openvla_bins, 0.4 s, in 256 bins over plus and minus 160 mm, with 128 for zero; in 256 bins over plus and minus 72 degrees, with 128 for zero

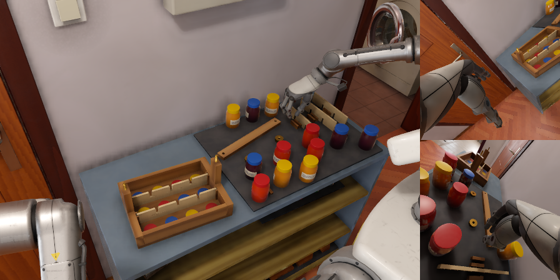R 304 -97 1349, -8 70 71, -97 11 -22, 15, tips 16 35 135, 25 66 136, 7 66 136, -11 44 71. L -326 208 769, -2 74 68, 35 64 -69, 104, tips 9 10 133, 25 -112 135, 7 -113 135, -11 -113 131. Base. Camera 944, 2 -74 -68

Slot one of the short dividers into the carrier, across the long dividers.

164 116 170 124 114 112 36 128 128 128 128 128 128 128 128 128 128 128 128 128 128 128 128 128 128 255 128 128 128 128 128 128 128 128 128 128 128 128 128 128 128
